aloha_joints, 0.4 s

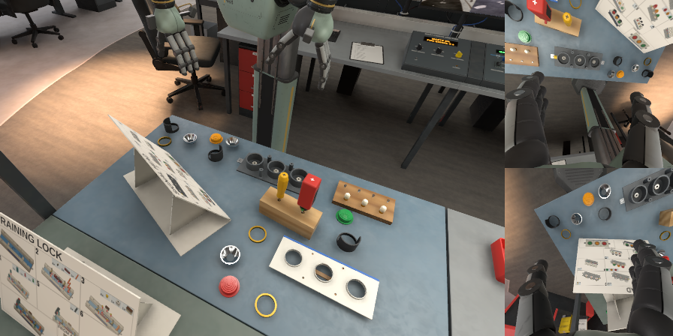R joints 127 1 -109 91 -71 36 90, 482 59 395, 0 0 -100, 0 100 0, 126, tips 0 -75 145, 23 74 147, 0 74 147, -23 74 147. L joints 23 123 -6 127 -74 41 -121, 348 415 441, 8 -17 -98, 35 -92 19, 126, tips 0 76 145, 23 -74 147, 0 -74 147, -23 -74 147. Torso joints 833. Base. Camera 909 765 759, -51 -45 -73, -68 74 2
[0.395, 2.146, -0.100, 2.220, -1.286, 0.714, -2.114, 1.00, 0.000, 0.076, 0.145, 0.023, -0.074, 0.147, 0.000, -0.074, 0.147, -0.023, -0.074, 0.147, 2.211, 0.010, -1.899, 1.588, -1.238, 0.634, 1.578, 1.00, 0.000, -0.075, 0.145, 0.023, 0.074, 0.147, 0.000, 0.074, 0.147, -0.023, 0.074, 0.147, 0.833, 0.000, 0.000, 0.000]

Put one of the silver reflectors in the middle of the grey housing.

[0.611, 2.014, -0.342, 2.209, -1.279, 0.679, -1.910, 1.00, 0.000, 0.076, 0.145, 0.023, -0.074, 0.147, 0.000, -0.074, 0.147, -0.023, -0.074, 0.147, 2.212, 0.010, -1.899, 1.586, -1.239, 0.637, 1.576, 1.00, 0.000, -0.075, 0.145, 0.023, 0.074, 0.147, 0.000, 0.074, 0.147, -0.023, 0.074, 0.147, 0.832, 0.000, 0.000, 0.000]
